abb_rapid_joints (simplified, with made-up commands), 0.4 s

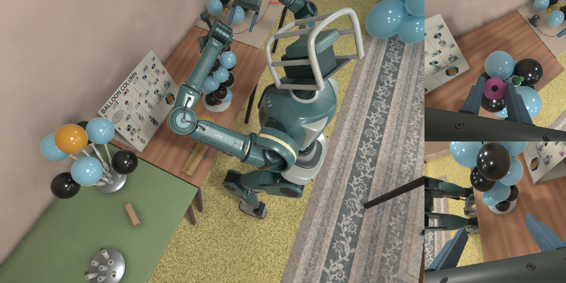R joints 84 73 -51 97 -53 103 -50, 393 -308 343, 0 60 -80, 100 -1 -1, 91. L joints 111 17 -70 101 -90 84 44, 425 -65 403, 42 -42 -80, -71 -71 0, 32. Torso joints 317. Base. Camera 54 639 1144, 21 -41 -89, -89 -46 0
T_ROB_R: MoveAbsJ [84.2,72.6,-51.3,97.3,-53.2,103.2,-50.4], v10, fine, tool0;
T_ROB_R: g_MoveTo 91.2;
T_ROB_L: MoveAbsJ [110.8,16.9,-69.6,100.8,-90.2,84.5,43.6], v10, fine, tool0;
T_ROB_L: g_MoveTo 32.1;
Set_torso [317.4];
Set_base [0.0,0.0,0.0];

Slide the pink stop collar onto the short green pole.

T_ROB_L: MoveAbsJ [113.9,7.4,-71.3,95.0,-92.4,84.8,50.6], v150, fine, tool0;
T_ROB_L: g_MoveTo 29.6;
Set_base [-0.1,0.0,0.0];
